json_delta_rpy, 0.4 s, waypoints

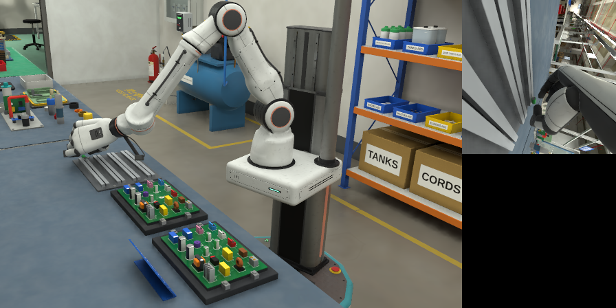R 511 -476 36, -26 -80 -54, 95 -30 -1, 9, tips 24 45 155, 25 89 157, 9 62 106, -14 57 94, -30 55 85. Base. Camera 1356 882 605, -72 -60 -35, -64 76 3

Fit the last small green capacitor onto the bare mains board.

{"arm": {"position": {"x": 0.6, "y": 0.1, "z": -10.7}, "thumb": {"thumb_x": 0.0, "thumb_y": -0.6, "thumb_z": -0.2}, "index": {"index_x": -0.4, "index_y": -1.1, "index_z": -0.5}, "middle": {"middle_x": -0.3, "middle_y": 0.8, "middle_z": -0.8}, "ring": {"ring_x": 0.4, "ring_y": 0.0, "ring_z": -0.3}, "little": {"little_x": 0.7, "little_y": 0.0, "little_z": -0.5}}, "base": {"forward": 0.2, "left": -0.3, "turn_left": 0.0}}
